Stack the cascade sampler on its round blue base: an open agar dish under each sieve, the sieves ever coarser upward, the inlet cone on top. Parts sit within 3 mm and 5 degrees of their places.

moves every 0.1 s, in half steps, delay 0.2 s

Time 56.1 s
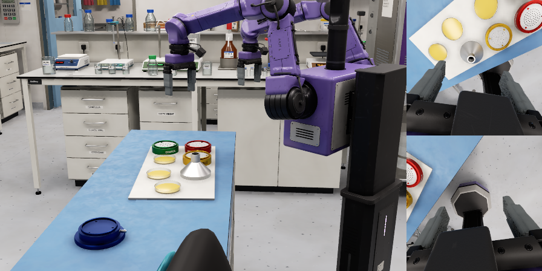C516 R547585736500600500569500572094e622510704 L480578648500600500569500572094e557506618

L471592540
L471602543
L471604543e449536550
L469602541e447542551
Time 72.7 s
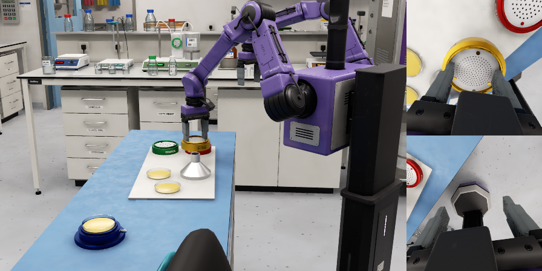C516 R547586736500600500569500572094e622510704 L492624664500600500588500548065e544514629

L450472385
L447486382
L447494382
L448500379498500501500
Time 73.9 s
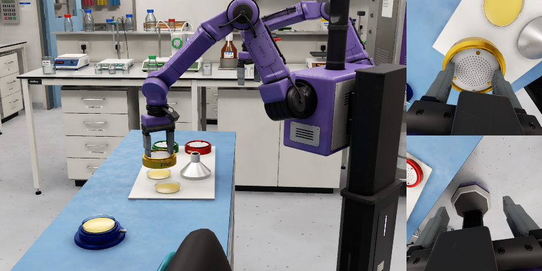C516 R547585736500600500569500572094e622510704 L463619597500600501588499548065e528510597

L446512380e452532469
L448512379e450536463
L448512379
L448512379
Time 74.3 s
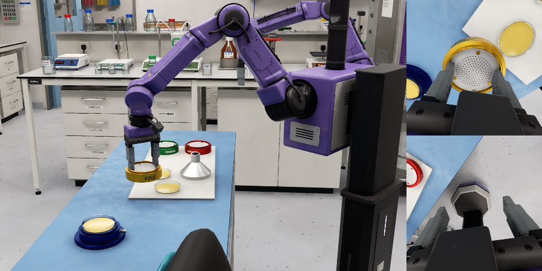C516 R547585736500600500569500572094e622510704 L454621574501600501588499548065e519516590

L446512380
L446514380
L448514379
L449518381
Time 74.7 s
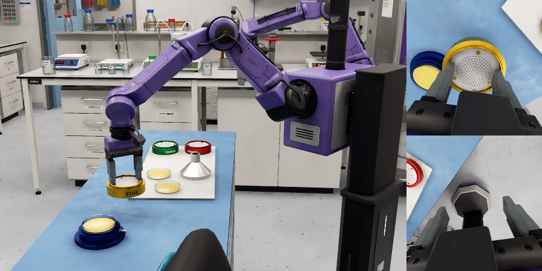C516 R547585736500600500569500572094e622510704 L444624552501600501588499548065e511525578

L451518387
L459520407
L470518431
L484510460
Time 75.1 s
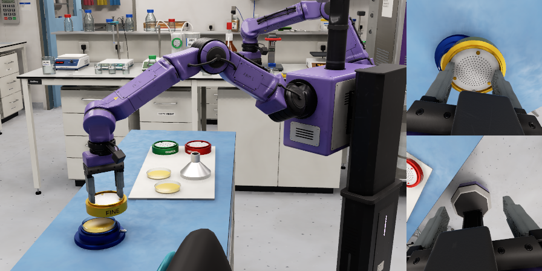C516 R547585736500600500569500572094e622510704 L436627533501600501588499548065e506536568

hold
L499498498
hold
hold
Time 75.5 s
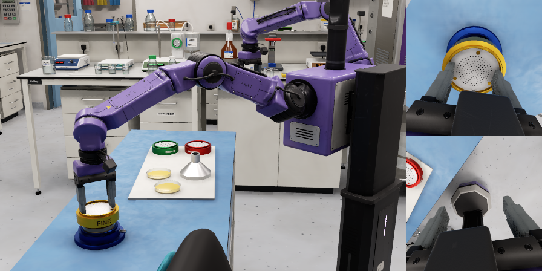C516 R547585736500600500569500572094e622510704 L433629526500600501588499548065e503545563

hold
hold
hold
hold
hold
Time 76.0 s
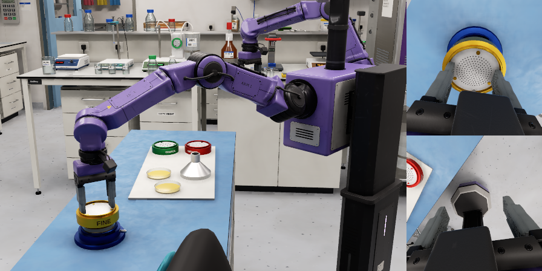C516 R547585736500600500569500572094e622510704 L433629527500600500588500548065e503545563

L500510500
L502522499
L502528499
L502524499
L501518502
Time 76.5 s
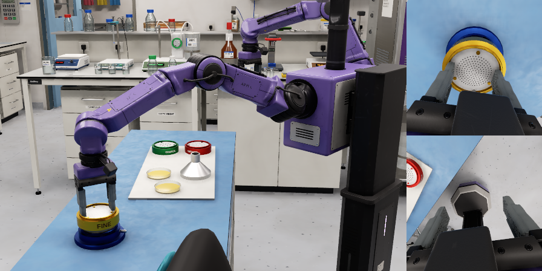C516 R547585736500600500569500572094e622510704 L433633526500600500588500548065e503546562

L501512502
L501504502498500501500
hold
hold
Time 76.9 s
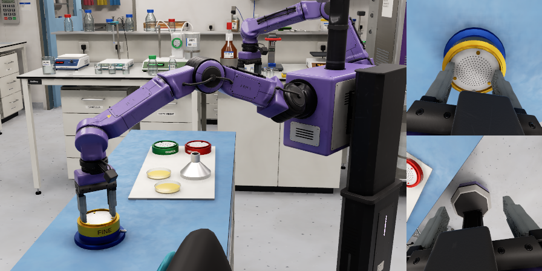C516 R547585736500600500569500572094e622510704 L433635526500600500588500548065e502548562

L500500500
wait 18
L500500500500500500506
L500500500500500500490
L500500500500500500490
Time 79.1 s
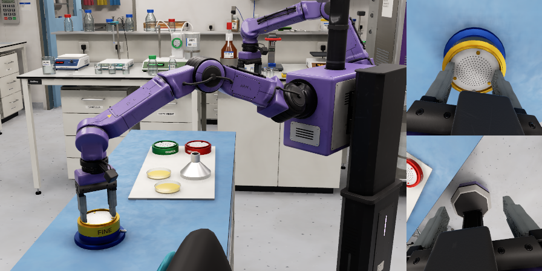C516 R547585736500600500569500572094e622510704 L433635527500600500588500548065e502548562

L500496500500500500504
L500474500
L503452505
L517448534
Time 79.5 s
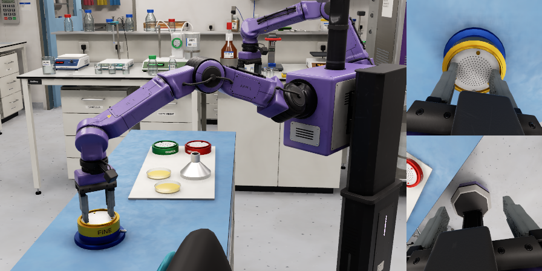C516 R547585736500600500569500572094e622510704 L433635527500600500588500548059e502547562

L535460565500500500535
L551476593
L557488606e533420569
L561498613
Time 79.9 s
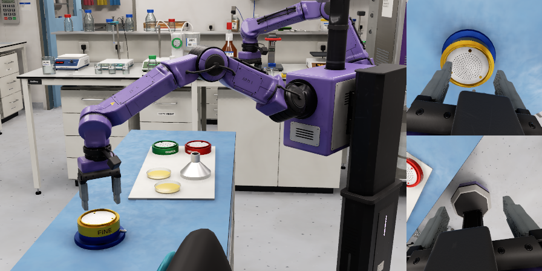C516 R547585736500600500569500572094e622510704 L437627534500600500588500548094e507534569

L559504614
L559508614
L559510614
L559512614
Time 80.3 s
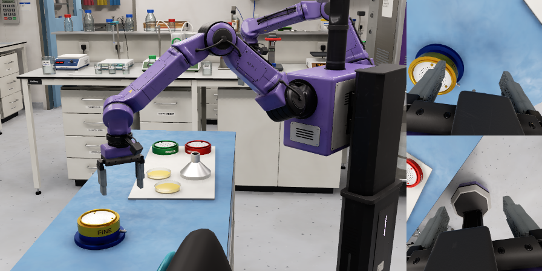C516 R547585736500600500569500572094e622510704 L446626552499600500588501548094e511524579

L559514614
L559516614
L561520613
L559524610
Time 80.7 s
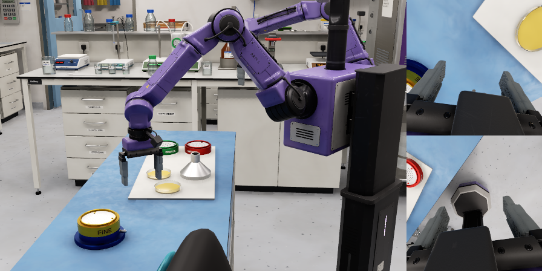C516 R547585736500600500569500572094e622510704 L459629576499600500588501548094e519516593

L555528603e520492561
L544530583e511500550
L532528560e501504535
L516520532e497504514
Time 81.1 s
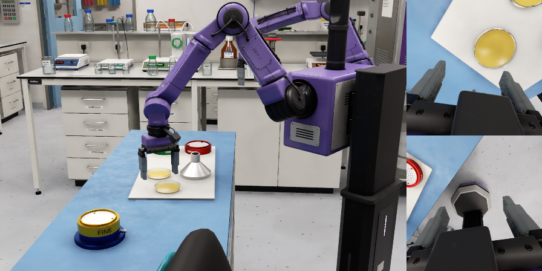C516 R547585736500600500569500572094e622510704 L469633596500600499588501548094e523514604

Le498502504
L501502502
hold
hold
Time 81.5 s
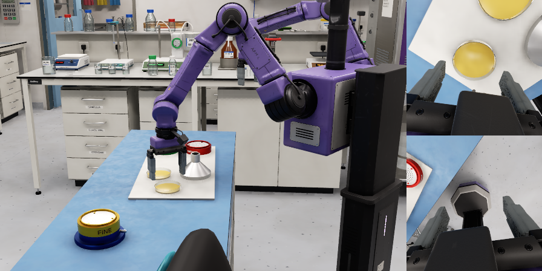C516 R547585736500600500569500572094e622510704 L472636602500600500588500548094e523515606

hold
hold
L498526501
L498550501
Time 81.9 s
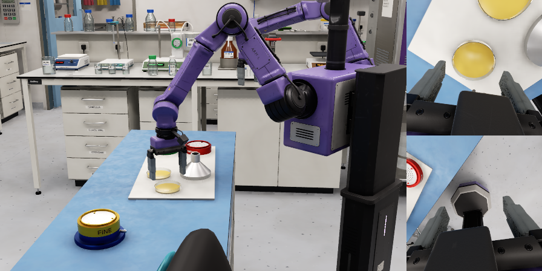C516 R547585736500600500569500572094e622510704 L472636602500600500588500548094e523515606

L498556501
L497542499
L500522500
hold
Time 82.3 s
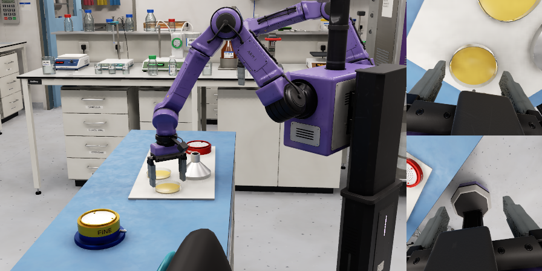C516 R547585736500600500569500572094e622510704 L472643602500600500588500548094e518518606

hold
hold
L500500500500500500486
hold
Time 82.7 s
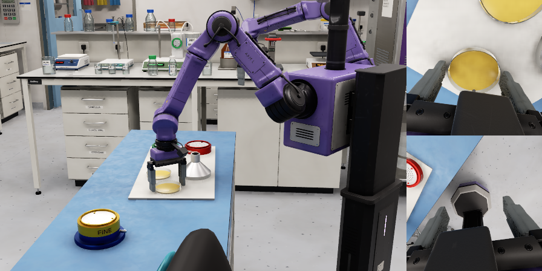C516 R547585736500600500569500572094e622510704 L472646602500600500588500548094e516520606

hold
hold
L502488499500500500492
L500468500
L500450500
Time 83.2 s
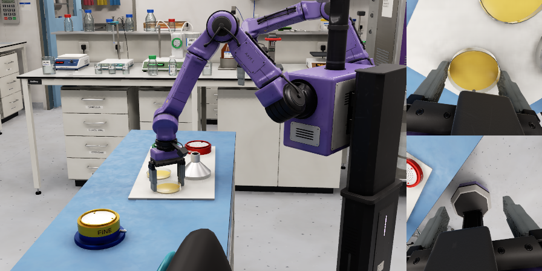C516 R547585736500600500569500572094e622510704 L472646602500600500588500548085e516519606

L500438500
L502448499
L500470500
hold
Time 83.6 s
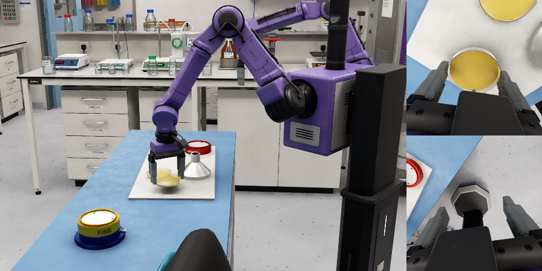C516 R547585736500600500569500572094e622510704 L472638602500600500588500548085e521515606

hold
hold
hold
L488490474
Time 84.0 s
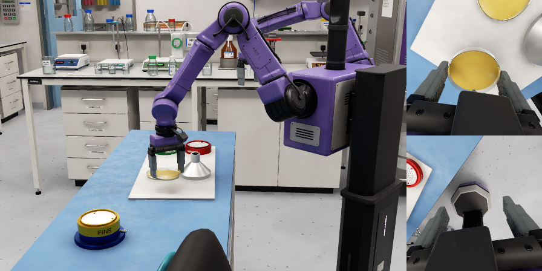C516 R547585736500600500569500572094e622510704 L472635602500600500588500548085e524514606

L471482445
L455480415
L448484398
L445488388
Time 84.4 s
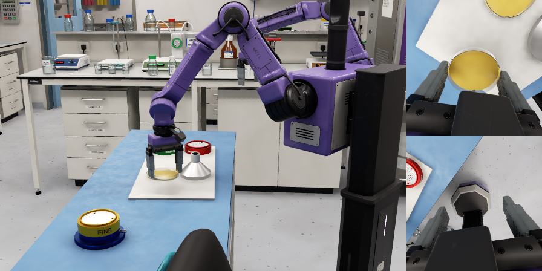C516 R547585736500600500569500572094e622510704 L469633598500600500588500548085e523514603

L442488388
L441490386e465528449
L441490386e465534449
L441492386
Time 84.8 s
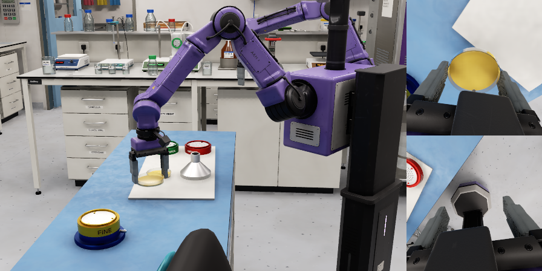C516 R547585736500600500569500572094e622510704 L459630578500600501588499548085e518517592

L442494388
L441496386
L442498385
L442500388
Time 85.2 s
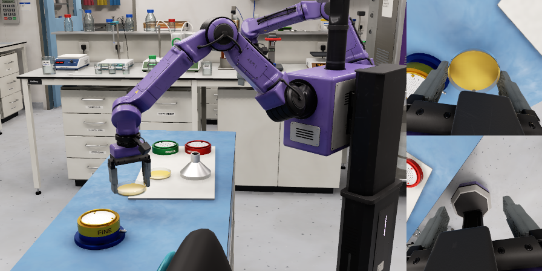C516 R547585736500600500569500572094e622510704 L447629554501600501588499548085e510527578

L443502394
L454506413
L466508436
L480506465
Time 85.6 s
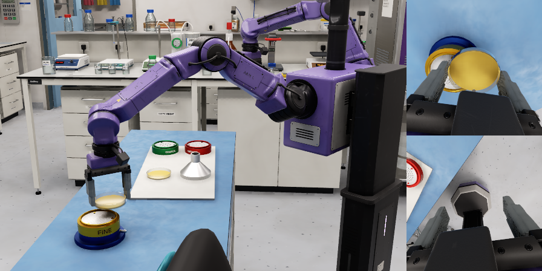C516 R547585736500600500569500572094e622510704 L438629535501600501588499548085e505537568

hold
L497500499498500501500
hold
hold
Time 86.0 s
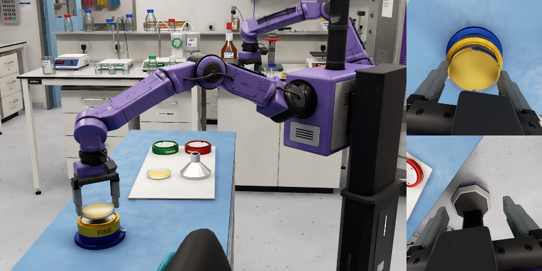C516 R547585736500600500569500572094e622510704 L433630527500600500588500548085e503545563

L500508500
L502518499
L503522501
L501518502
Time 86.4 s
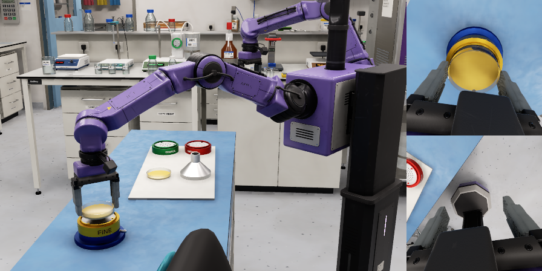C516 R547585736500600500569500572094e622510704 L433631527500600500588500548085e502546563

hold
hold
L500500500
hold
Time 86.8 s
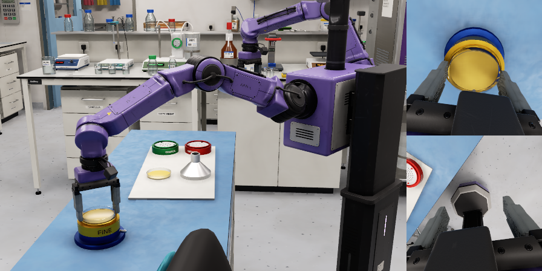C516 R547585736500600500569500572094e622510704 L433634527500600500588500548085e502547563

hold
L500500500500500500514
hold
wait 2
L500486500
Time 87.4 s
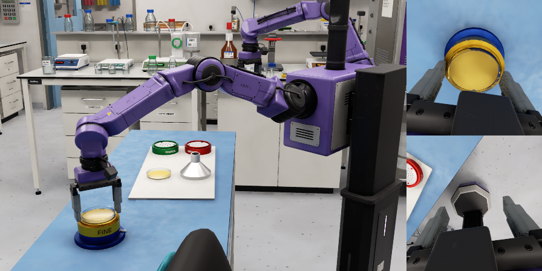C516 R547585736500600500569500572094e622510704 L433634527500600500588500548094e502547563

L500462500
L507444519
L520442549
L533452584500498500460
L541466607500498500460
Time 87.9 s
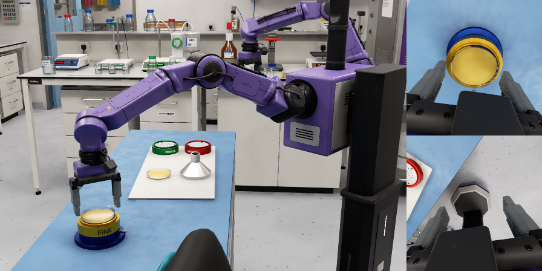C516 R547585736500600500569500572094e622510704 L434627529500600500588500548094e504540566

L544480619502498499460
L544490624502498499489e532438575
L544496624
L545500625502498499500
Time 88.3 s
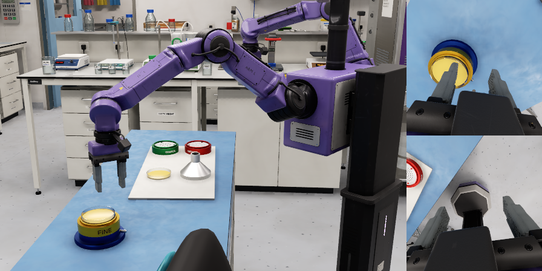C516 R547585736500600500570500572094e622510704 L441621548499600500587501549051e511525578

L545502625502498499500
L545504625501496497500
L547506624
L545506625
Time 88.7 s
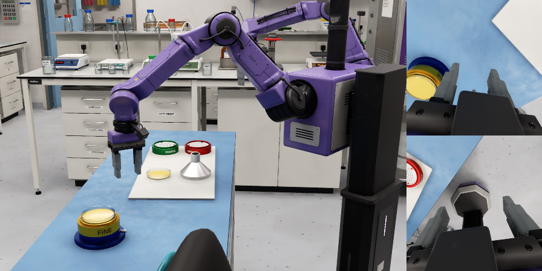C516 R547585736500600500569500572094e622510704 L449621572499600500586501551050e517518592

L545506625502498499500
L544506624
L546506623e534490568
L547506624502498499500
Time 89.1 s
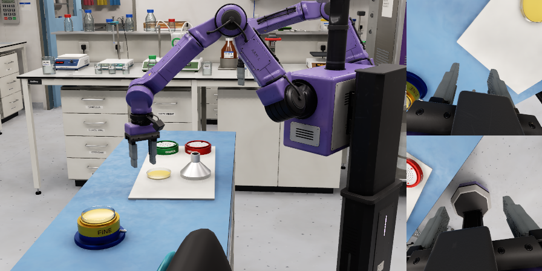C516 R547585736500600500569500572094e622510704 L457622595500600499585501552050e523514604

L545506625
L545508625502498499500
L544506624502498499500
L544506624
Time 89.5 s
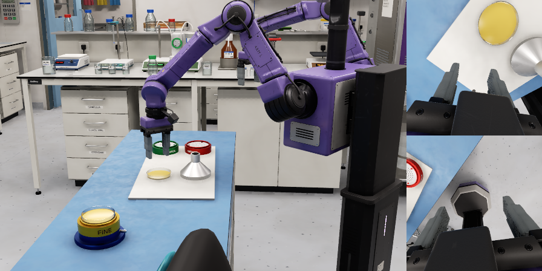C516 R547585736500600500569500572094e622510704 L465623618500600499585501553050e530513616

L544506624500498500500
L545506625e536516560
L545506625502498499500e535520558
L545506625502498499500e525518546
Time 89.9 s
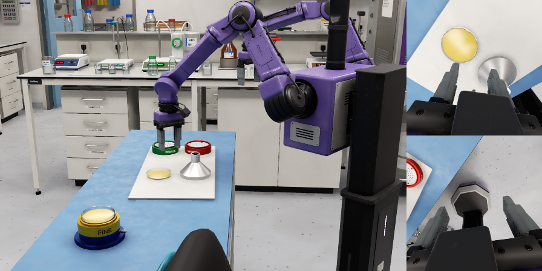C516 R547585736500600500569500572094e622510704 L473624641499600499584501554050e537515628

L547510624502498499500e507516526
L544510624502498499500e491514515
L543514622502498499500e487522520
L543516622e483528525
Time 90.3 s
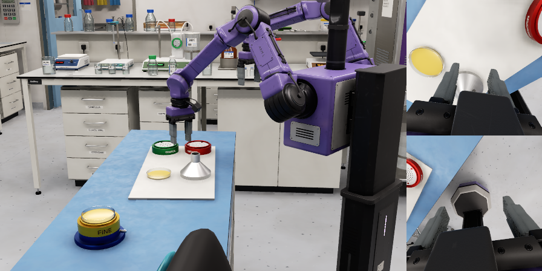C516 R547585736500600500569500572094e622510704 L482626665500600499583501555050e539519634

L545522621502498499500e479536530
L542528620503498501500e477542534
L536534603503498501500e475546535
L527538575503498501500e475542528
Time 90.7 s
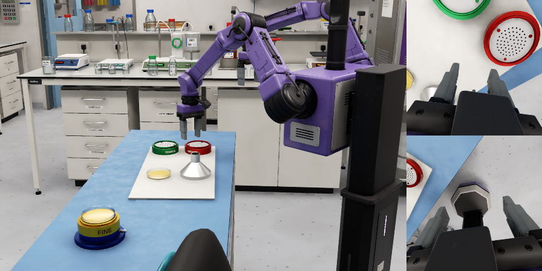C516 R547585736500600500569500572094e622510704 L490629687500600499582500557050e536525640

L515530545e479530516
L506516520
hold
hold
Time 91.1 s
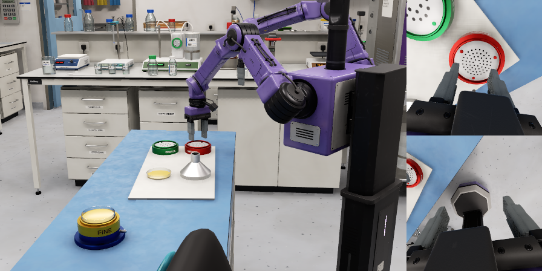C516 R547585736500600500569500572094e622510704 L494635700500600499582500557050e533531644

L500500500500498500500
hold
hold
hold
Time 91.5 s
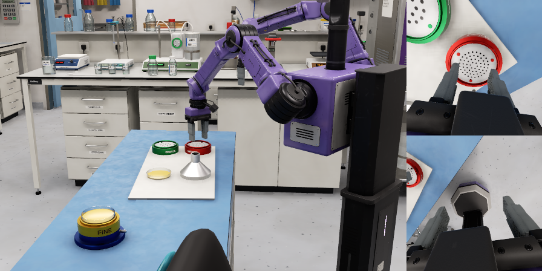C516 R547585736500600500569500572094e622510704 L494635701500600500581500558050e532532644

L500514500
L500528500500502500500
L498532501
L497524499
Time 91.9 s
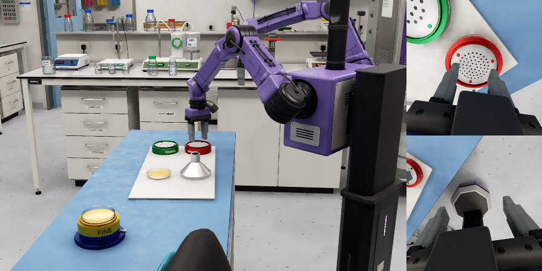C516 R547585736500600500569500572094e622510704 L494638701500600500581500558050e532533645

hold
L502504499500500500521
L502500499
L500500500500498500500
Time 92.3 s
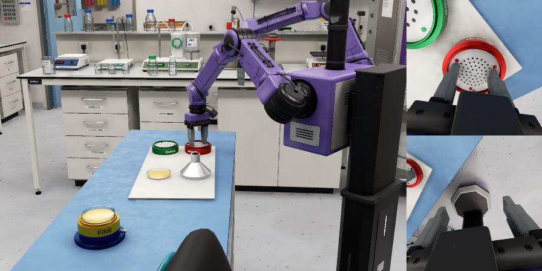C516 R547585736500600500569500572094e622510704 L494641701500600500582500558065e531535646

hold
L500500500500500500500
hold
L500496500
L500480500
L500458500
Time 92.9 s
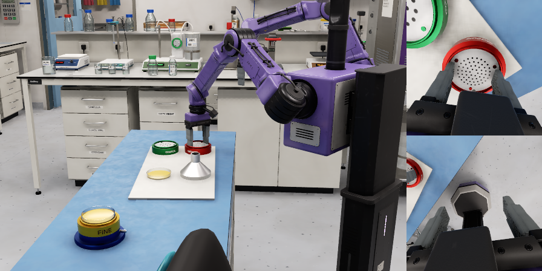C516 R547585736500600500569500572094e622510704 L494641701500600500582500558065e531535646

L500440500
L502438499
L500456500
L500480500
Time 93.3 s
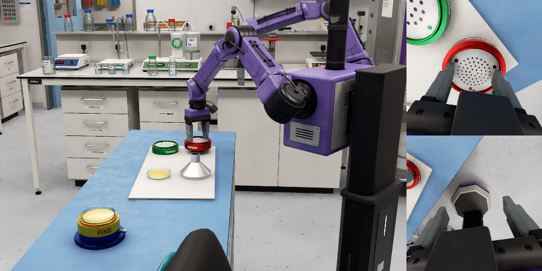C516 R547585736500600500569500572094e622510704 L494633701500600500582500558065e533530643

hold
hold
L490492470
L480484439
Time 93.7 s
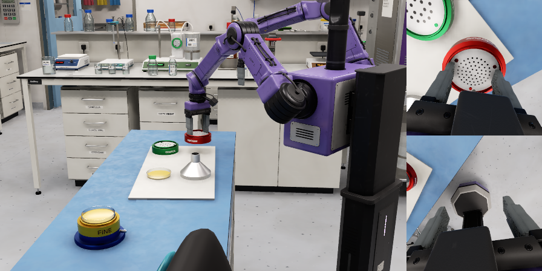C516 R547585736500600500569500572094e622510704 L494630701500600500582500558065e533529643

L467480405
L461482387
L457486378
L457488378
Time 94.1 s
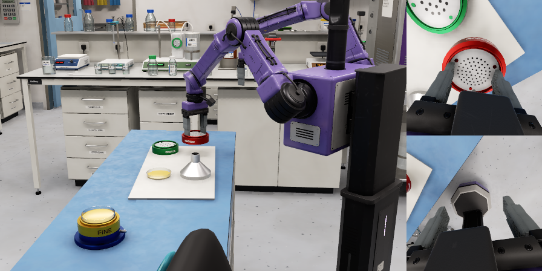C516 R547585736500600500569500572094e622510704 L490627689500600500582500558065e531522634

L457492378
L457492378
L457494378
L457494378
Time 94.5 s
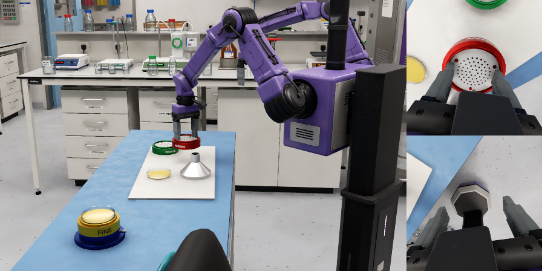C516 R547585736500600500569500572094e622510704 L483626669500600500582500558065e529517623

L457494375
L456494376
L456494376
L456492376
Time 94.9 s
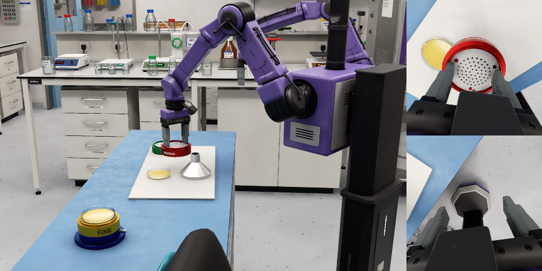C516 R547585736500600500569500572094e622510704 L474625643500600500582500558065e525513606

L456494376
L456494376
L456494376
L456492376e494508449
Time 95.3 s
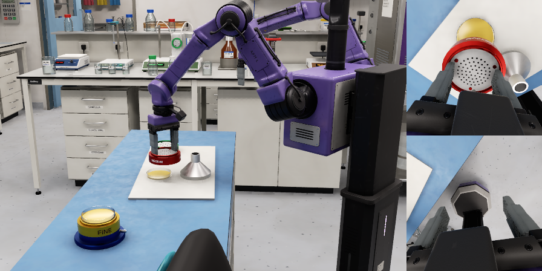C516 R547585736500600500569500572094e622510704 L466624620500600500582499558065e523513592

L455492375e493508474
L456492376e488508493
L456494376e482510502
L456494376e476516504
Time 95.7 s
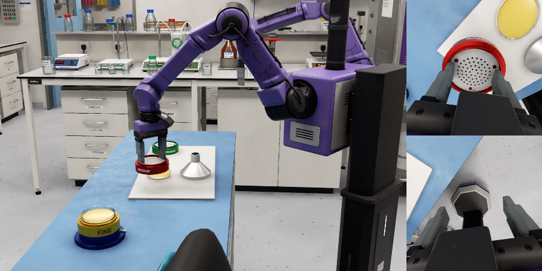C516 R547585736500600500569500572094e622510704 L459623599500600501582499558065e522514586

L456492376e471522502
L454492377e467528490
L456494376e464536478
L456494376e462542467
